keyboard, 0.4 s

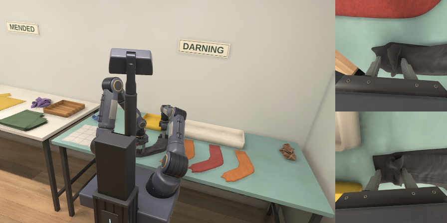R 36 838 1468, 0 100 0, -10 0 -99, 50. L -130 838 1220, 0 100 0, 87 0 48, 50. Base. Camera 861, 3 40 92, 100 -8 0

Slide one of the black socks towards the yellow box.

R> d1 r1 w8 i2 L> a7 s4 j2
